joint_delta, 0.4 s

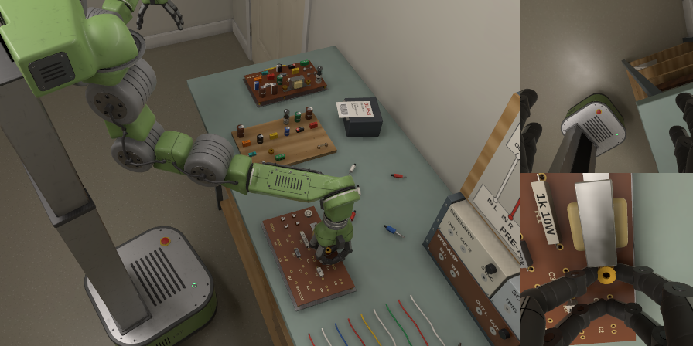R joints 49 0 74 17 30 -107 6, 390 -574 43, -3 -7 -100, 93 -36 0, 11, tips 18 -13 146, 18 14 146, -18 5 143, -18 -5 143. L joints 35 -11 95 28 121 146 -130, 441 446 191, 0 0 -100, 80 -60 0, 126, tips 18 74 147, 18 -74 147, -18 -74 147, -18 74 147. Torso joints 783. Base. Camera -103 -962 1124, 36 52 -77, 82 -58 -1

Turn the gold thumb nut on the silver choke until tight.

R500506515474506475793503t499498500i500501500m500502500r500499500 L500501505496497504496500 T497 B500500500
